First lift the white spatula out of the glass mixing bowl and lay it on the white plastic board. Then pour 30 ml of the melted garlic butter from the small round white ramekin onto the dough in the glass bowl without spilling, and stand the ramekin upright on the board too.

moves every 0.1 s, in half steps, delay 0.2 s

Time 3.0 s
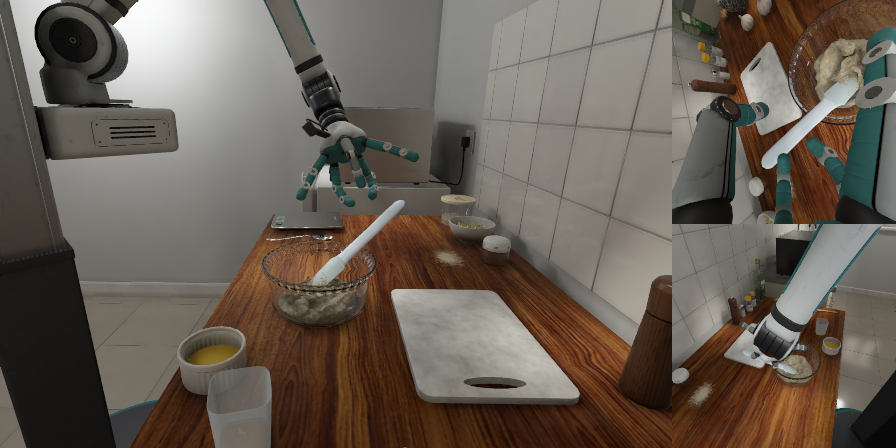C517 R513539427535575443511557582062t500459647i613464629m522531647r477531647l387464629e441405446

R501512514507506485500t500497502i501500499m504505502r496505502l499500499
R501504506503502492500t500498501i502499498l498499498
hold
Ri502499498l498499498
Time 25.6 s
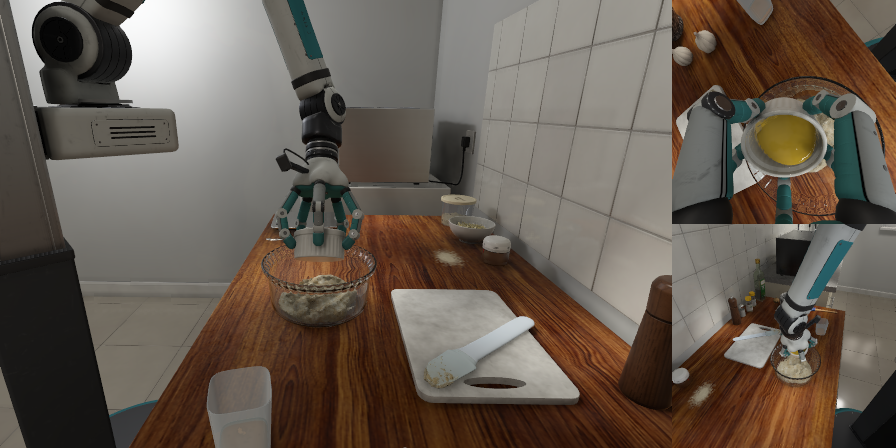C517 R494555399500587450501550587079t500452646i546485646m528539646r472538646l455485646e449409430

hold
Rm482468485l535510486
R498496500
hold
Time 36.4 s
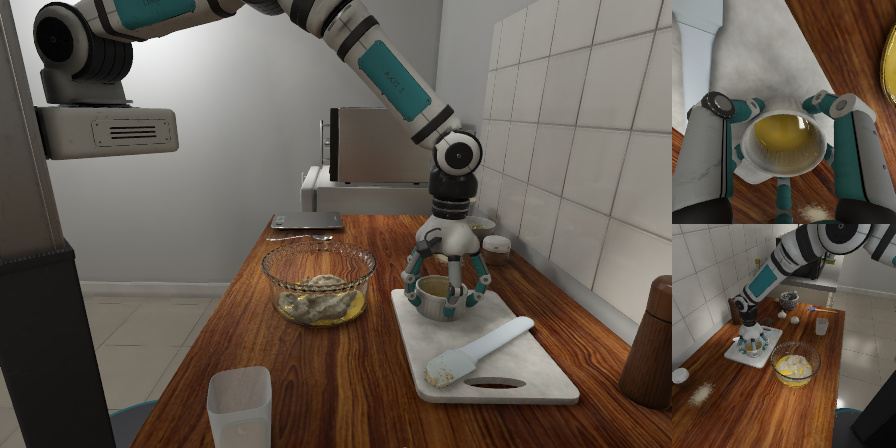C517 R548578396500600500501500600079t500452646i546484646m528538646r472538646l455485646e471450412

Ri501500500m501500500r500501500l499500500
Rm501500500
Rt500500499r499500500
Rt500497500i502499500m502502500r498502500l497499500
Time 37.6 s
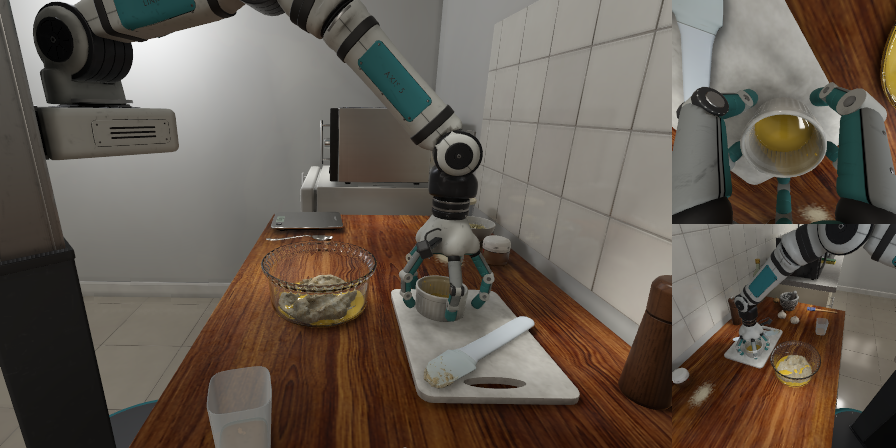C517 R548578396500600500501500600104t500440646i557481646m535548647r464548647l443481646e471450412

R498486502t500494500i505499500m503505500r497505500l494498500
R498476502t500491500i508498500m505508500r495507500l491497500
R496468499t500490500i510497500m506509500r494509500l490497500
R496456499t500493500
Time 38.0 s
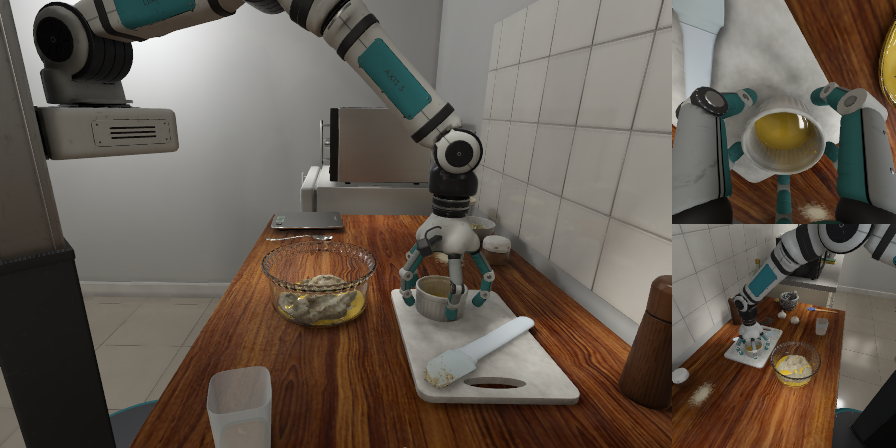C517 R548577396500600500501500600108t500438646i559481646m536550647r463550647l441481646e471449412

R494448501l496499500
R485442503i502499500
R475440506
R462436507
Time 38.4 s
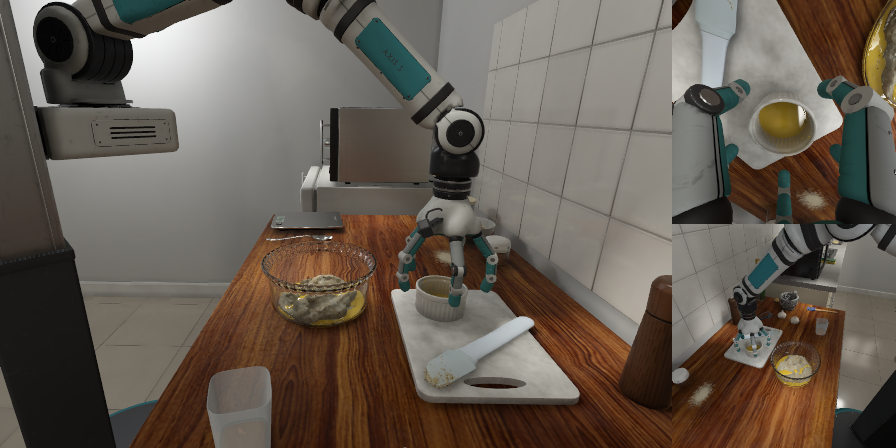C517 R548569396500600500501500600128t500428646i568478647m542558647r458558647l432478647e469442412

R450434509
R441434512
R437438513502500502500
R441448512
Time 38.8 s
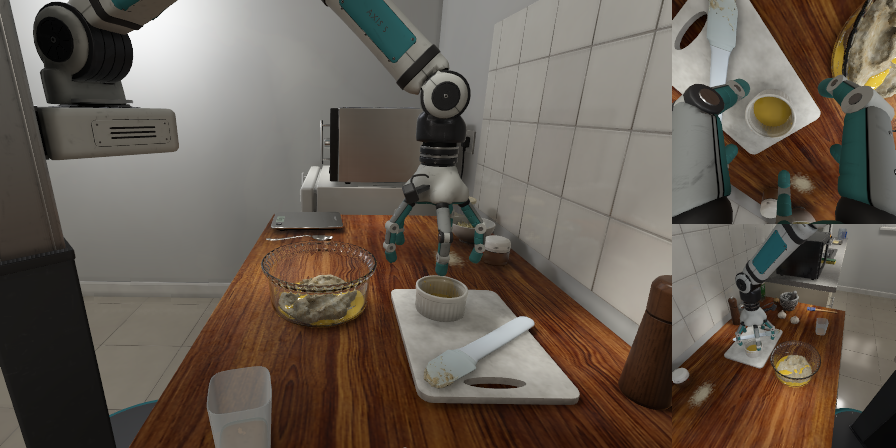C517 R540556398501600500501500600129t500428646i569477647m542559647r458559647l431478647e462428414

R452458508
R466470506
R479480504
R489490502
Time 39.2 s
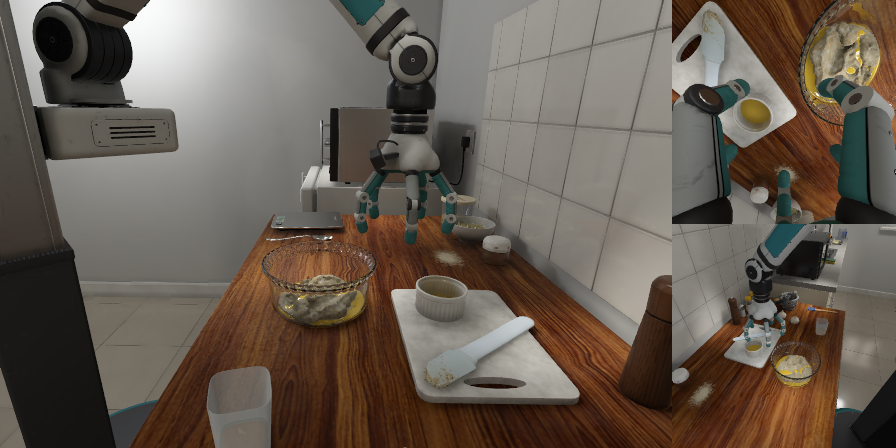C517 R528544400500600500501500600129t500428646i569477647m542559647r458559647l431478647e453415415

hold
hold
hold
hold
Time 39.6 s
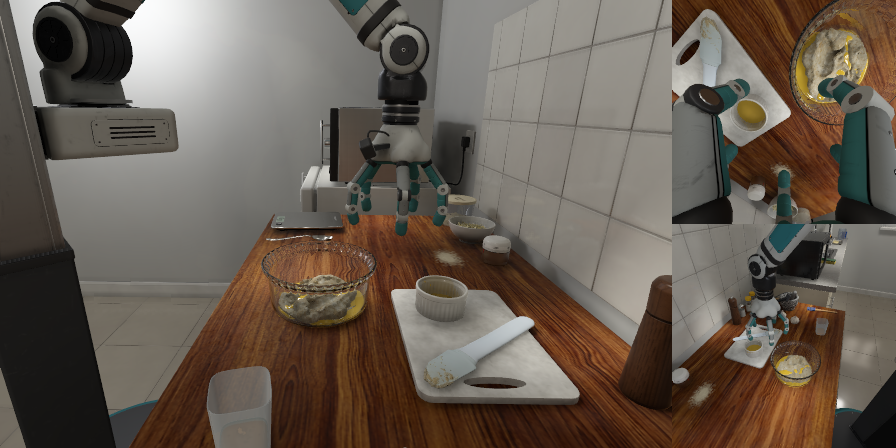C517 R526542400500600500501500600129t500428646i569477647m542559647r458559647l431478647e450412416

hold
hold
hold
hold
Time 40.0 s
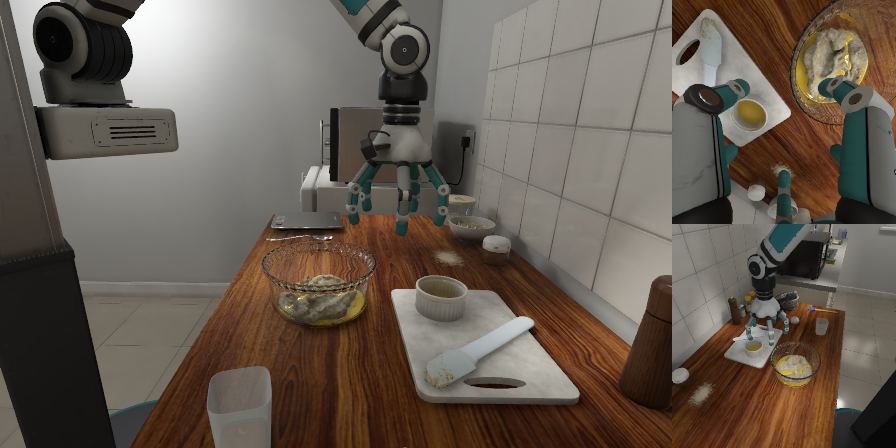C517 R526542400500600500501500600129t500428646i569477647m542559647r458559647l431478647e451413416

hold
hold
hold
hold
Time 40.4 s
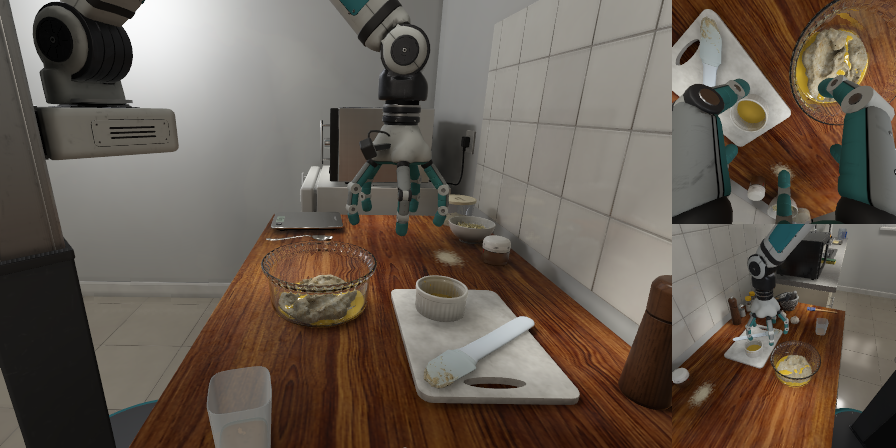C517 R526542400500600500501500600129t500428646i569477647m542559647r458559647l431478647e451413416

hold
hold
hold
hold
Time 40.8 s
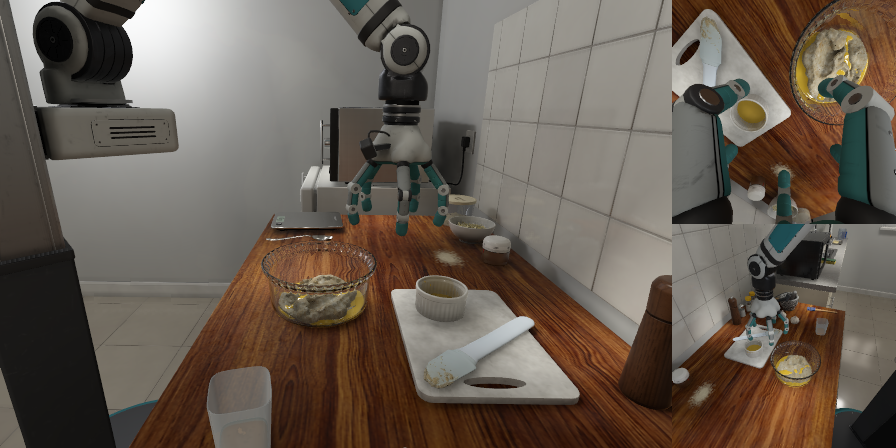C517 R526542400500600500501500600129t500428646i569477647m542559647r458559647l431478647e451413416

hold
hold
hold
hold
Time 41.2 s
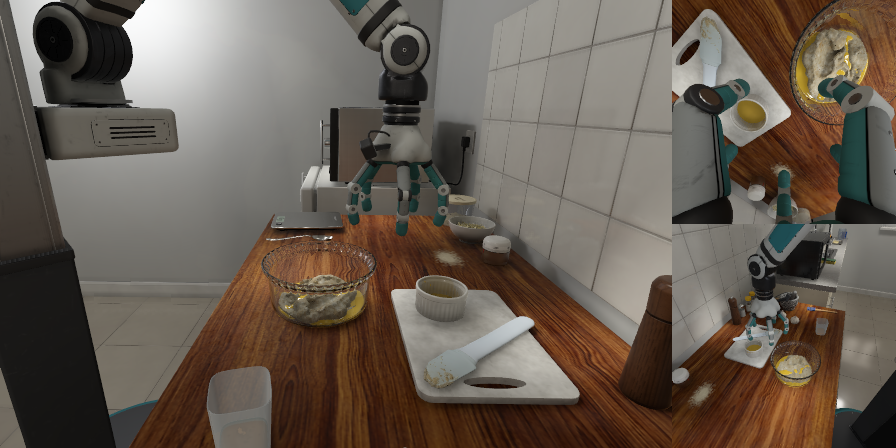C517 R526542400500600500501500600129t500428646i569477647m542559647r458559647l431478647e451413416

done
